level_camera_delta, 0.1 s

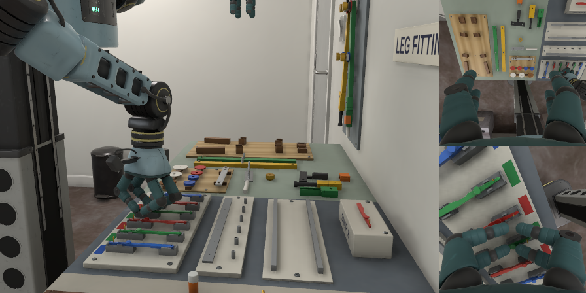R -142 306 747, -5 100 -7, -82 0 57, 8, tips 19 -12 109, 19 12 109, -19 12 109, -19 -12 109. L 59 -93 1084, 0 100 0, -13 0 -99, 112, tips 19 66 131, 19 -66 131, -19 -66 131, -19 66 131. Base. Camera 316, 0 23 97, 100 1 0

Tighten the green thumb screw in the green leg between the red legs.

R500500500500500500494t500505500i500495500m500495500r500505500 L500500500 B500500500
